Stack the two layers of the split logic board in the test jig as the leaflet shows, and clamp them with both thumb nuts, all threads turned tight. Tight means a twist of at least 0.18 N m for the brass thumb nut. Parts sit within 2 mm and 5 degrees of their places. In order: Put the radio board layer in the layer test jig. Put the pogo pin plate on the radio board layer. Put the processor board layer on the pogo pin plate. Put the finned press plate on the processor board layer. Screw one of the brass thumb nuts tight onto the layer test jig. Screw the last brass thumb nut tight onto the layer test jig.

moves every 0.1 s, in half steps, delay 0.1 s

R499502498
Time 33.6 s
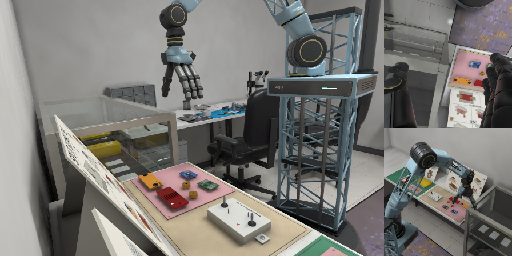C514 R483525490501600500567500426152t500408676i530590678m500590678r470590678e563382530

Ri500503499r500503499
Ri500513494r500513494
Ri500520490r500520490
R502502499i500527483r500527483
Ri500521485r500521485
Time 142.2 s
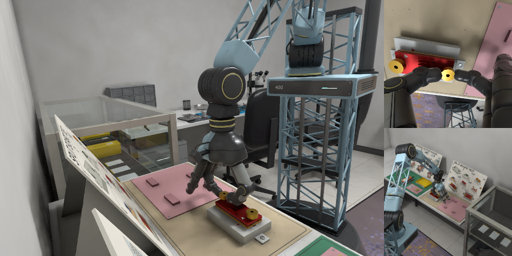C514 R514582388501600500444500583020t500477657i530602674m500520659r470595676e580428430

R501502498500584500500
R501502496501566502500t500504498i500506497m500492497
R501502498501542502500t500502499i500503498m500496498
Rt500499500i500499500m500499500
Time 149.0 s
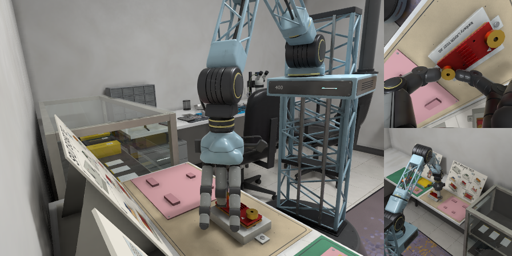C514 R513582388500600500484500401023t500475658i530624657m500522660r470625657e552424451

Rt500504497i500493506m500493496r500493506
R500502500500500500500t500505497i500492506m500491496r500492506
Rt500505498i500492506m500491496r500492506
Ri500492506m500491497r500492506
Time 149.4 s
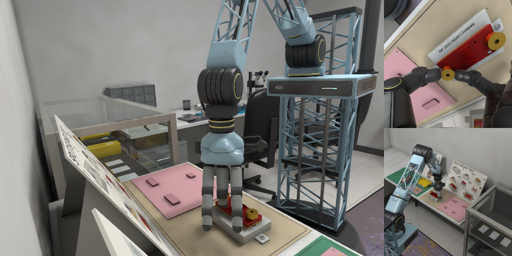C514 R513583387500600500486500401021t500476657i530618662m500521659r470619662e552424451

R501502502500514500500i500492505r500492505
R501502502500538500500i500492505r500492505
R502502501500562500500i500492505r500492505
R502502501500584500500i500492505r500492505
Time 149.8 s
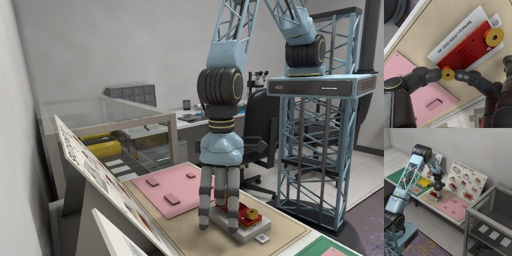C514 R513583388500600500473500404020t500477657i530608669m500520659r470609668e553424449

R502502501500596500500i500492504r500492504
R502502499498600501500i500491504m500491496r500491504
R502502499498600501500
R502502499500600500500
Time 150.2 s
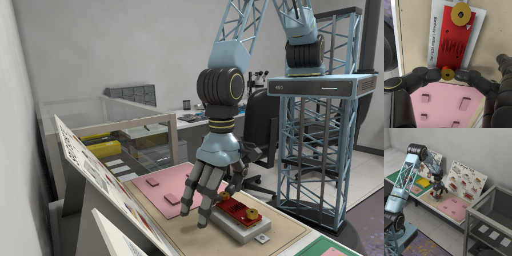C514 R513583388500600500418500442020t500477657i530598674m500520659r470599674e561424443

R504502499499600498500
R503502497500600500500
R501502498500600500500
R501502498500598500500
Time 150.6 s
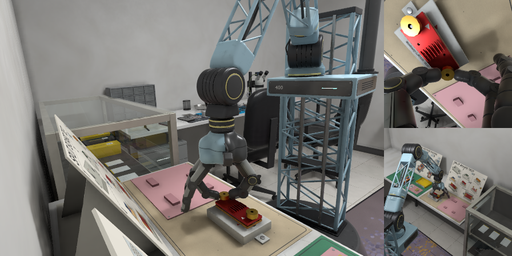C514 R513583388500600500401500515020t500477657i530595675m500520659r470595675e570425437

R501502498500598500500
R501502496500600500500
R501502496500600500500
R501502496500598500500e549522466
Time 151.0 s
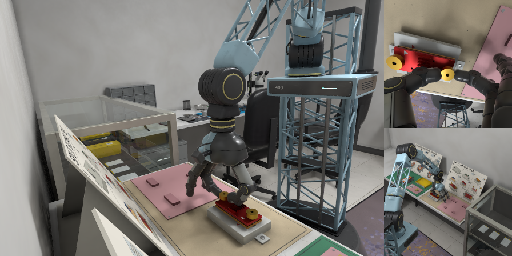C514 R514583388500600500438500579020t500477657i530595675m500520659r470595675e579428430

R498502494500588500500
R498502494500572500500
R499502496500550500500t500502499m500495498
R497502497501524502500t500499500m500499500
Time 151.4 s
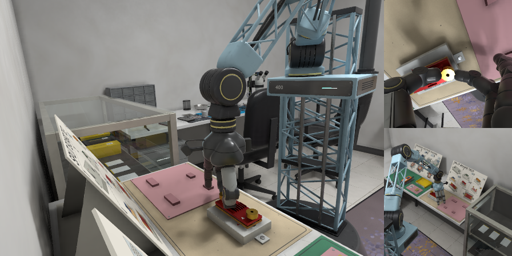C514 R514583388501600500499500600020t500477657i530595675m500520659r470595675e587432424

R497502497501492502500m500499500
R498500499500464500500t500499500m500500499
R498500501500438500500t500498500m500500499
R498500501500418500500t500498500i500502499m500501499r500502499
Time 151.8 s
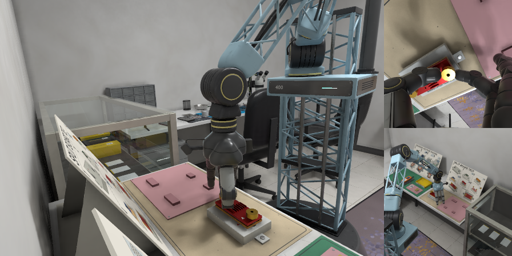C514 R514582388500600500498500600023t500476657i530595675m500522660r470595675e587432424

R498500501501408502500t500496500m500504500
R498500501501404502500
R501500502500402500500i500504498r500504498
R501502502502400499500t500498501i500513493r500513493
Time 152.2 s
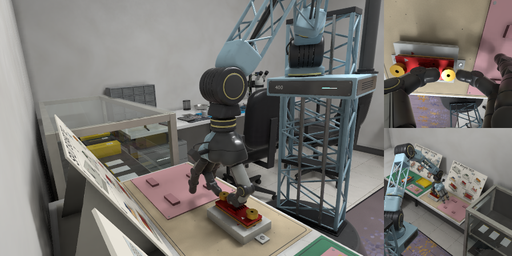C514 R513582388499600500436499577029t500473657i530597675m500525659r470597675e580427430

R498502501500402500500t500499501i500521488r500521488
R498500501500402500500i500518489m500500501r500518489
R499502502500402500500i500512491r500512491
R498502501500402500500i500508494r500508494
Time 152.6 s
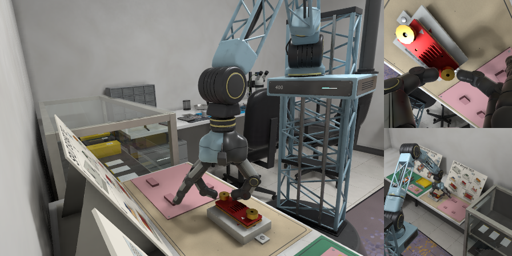C514 R513582388500600500401500511032t500471658i530616664m500526660r470616664e571424437

R498502499502402499500i500506495r500506495
R498502499502402499500
R500504500500402500500t500503500m500497500
R500502500500402500500t500505500m500495500
